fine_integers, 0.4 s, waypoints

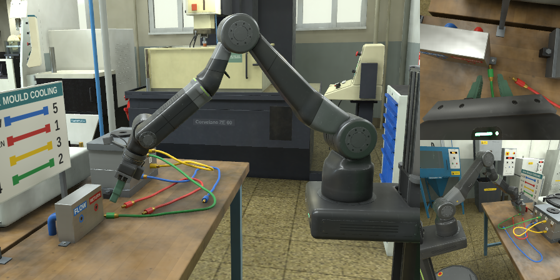R 737 97 74, 45 6 -89, 13 -99 0, 33. Base. Camera 278 1255 527, 14 -96 -23, -99 -14 -3
73701,9663,7393,-30174,-2039,-7242,3348,0,0,0

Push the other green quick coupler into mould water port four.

74041,9664,5411,-30131,-2162,-7344,3348,-13,3,-1
